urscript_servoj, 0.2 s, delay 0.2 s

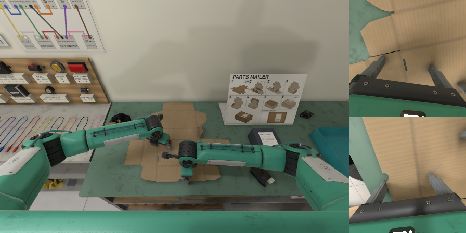R joints 46 27 -89 110 45 -86 -6, 392 -50 14, 4 0 -100, 100 1 4, 100. L joints 52 28 -84 95 49 -75 47, 537 81 16, 14 -5 -99, -37 -93 0, 107. Torso joints 712. Base. Head 0 50. Camera 126 -1 739, 64 0 -77, 0 -100 0
servoj([0.8093, 0.4727, -1.5504, 1.9264, 0.7855, -1.5017, -0.1072]) # right
rq_move(23) # right
servoj([0.9073, 0.4965, -1.4649, 1.6611, 0.8606, -1.3097, 0.8250]) # left
rq_move(7) # left
set_torso([0.712])
set_base([0.000, 0.000, 0.0000])
set_head([0.0012, 0.8733])

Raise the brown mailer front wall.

servoj([0.8187, 0.4728, -1.5437, 1.9246, 0.7809, -1.5040, -0.1077]) # right
rq_move(28) # right
servoj([0.8914, 0.4821, -1.4887, 1.6253, 0.8412, -1.3020, 0.8177]) # left
rq_move(6) # left
set_torso([0.710])
